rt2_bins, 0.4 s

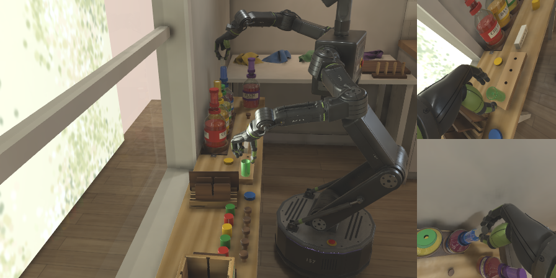R 586 25 335, 1 0 -100, 100 -9 1, 15, tips 15 31 125, 25 61 126, 6 61 125, -10 42 56, -22 42 51. L 226 566 107, 1 -1 -100, -94 34 -1, 53, tips 15 -13 125, 24 -81 125, 6 -81 125, -10 -40 66, -21 -40 59. Base. Camera -291 1777 825, 44 -79 -44, -88 -47 -4

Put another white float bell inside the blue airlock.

0 124 129 104 127 123 128 187 127 116 130 129 137 129 128 136 129 128 128 128 128 128 128 128 128 105 128 128 128 154 128 125 128 128 132 128 128 132 128 128 128 128 128 128 128 128 128 128
